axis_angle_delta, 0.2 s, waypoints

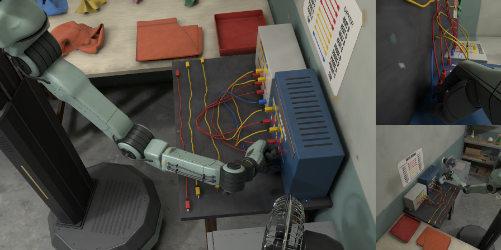R 809 -42 50, 76 19 -62, -24 97 0, 0, tips 22 44 148, 23 71 151, 8 54 76, -13 51 68. Base. Camera 714 -761 1222, -16 58 -80, 98 17 -7

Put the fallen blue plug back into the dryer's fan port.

position: 0.2 0.1 -0.2; rotation: 0.18 -0.95 0.25 0.2; thumb: 0.0 -0.1 0.0; index: -0.1 -0.1 0.0; middle: 0.0 0.0 0.0; ring: 0.0 -0.1 0.1
base: 0.0 0.0 0.0
